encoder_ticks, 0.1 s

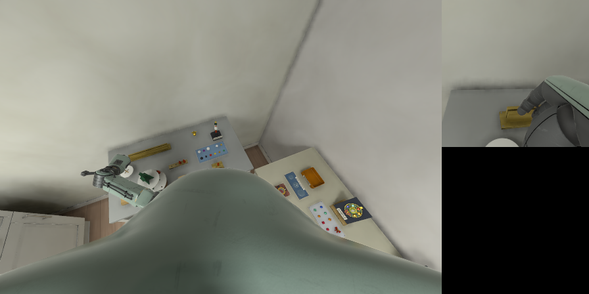R joints -67 30 56 -36 -59 95, 441 616 910, 6 40 -91, 99 -15 0, 72, tips 19 -6 149, 19 118 150, 8 52 89, -13 48 80. Torso joints 796. Base. Camera 96 0 1758, 49 0 -87, -1 -100 0
1286,2384,2687,1642,1375,3134,72,19,-6,149,19,118,150,8,52,89,-13,48,80,796,0,0,2048

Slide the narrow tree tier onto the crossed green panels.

1286,2382,2698,1645,1368,3128,72,19,-6,149,20,118,150,8,52,89,-13,48,80,769,0,0,2048
